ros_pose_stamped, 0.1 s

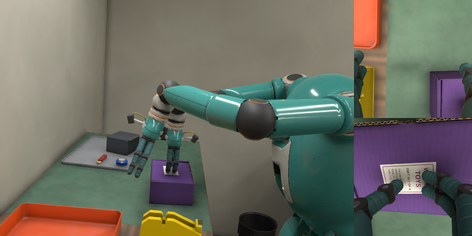R 506 -4 98, 3 -12 -99, -8 99 -12, 25, tips 0 -22 145, 12 20 146, -12 19 146. L 606 169 171, 34 -3 -94, 0 -100 4, 126, tips 0 75 145, 12 -74 147, -12 -74 147. Base. Camera 498 1186 548, 0 -97 -22, -100 -2 8
right_pose: {position: {x: 0.5064, y: -0.0042, z: 0.0979}, orientation: {x: -0.041, y: 0.997, z: -0.061, w: 0.013}}
right_gripper: {position: 0.0248}
right_thumb: {thumb_x: 0.0000, thumb_y: -0.0222, thumb_z: 0.1452}
right_index: {index_x: 0.0115, index_y: 0.0200, index_z: 0.1464}
right_middle: {middle_x: -0.0115, middle_y: 0.0195, middle_z: 0.1463}
left_pose: {position: {x: 0.6062, y: 0.1695, z: 0.1710}, orientation: {x: 0.985, y: 0.005, z: 0.171, w: 0.019}}
left_gripper: {position: 0.1261}
left_thumb: {thumb_x: 0.0000, thumb_y: 0.0748, thumb_z: 0.1454}
left_index: {index_x: 0.0115, index_y: -0.0744, index_z: 0.1468}
left_middle: {middle_x: -0.0115, middle_y: -0.0740, middle_z: 0.1469}
base: {forward: 0.0000, left: 0.0000, turn_left: 0.000}

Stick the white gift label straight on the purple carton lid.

right_pose: {position: {x: 0.5064, y: -0.0042, z: 0.1069}, orientation: {x: -0.042, y: 0.997, z: -0.063, w: 0.012}}
right_gripper: {position: 0.0309}
right_thumb: {thumb_x: 0.0000, thumb_y: -0.0222, thumb_z: 0.1451}
right_index: {index_x: 0.0115, index_y: 0.0244, index_z: 0.1480}
right_middle: {middle_x: -0.0115, middle_y: 0.0269, middle_z: 0.1482}
left_pose: {position: {x: 0.6066, y: 0.1697, z: 0.1710}, orientation: {x: 0.985, y: 0.005, z: 0.171, w: 0.019}}
left_thumb: {thumb_x: 0.0000, thumb_y: 0.0756, thumb_z: 0.1453}
left_index: {index_x: 0.0115, index_y: -0.0744, index_z: 0.1470}
left_middle: {middle_x: -0.0115, middle_y: -0.0732, middle_z: 0.1470}
base: {forward: 0.0000, left: -0.0001, turn_left: 0.000}
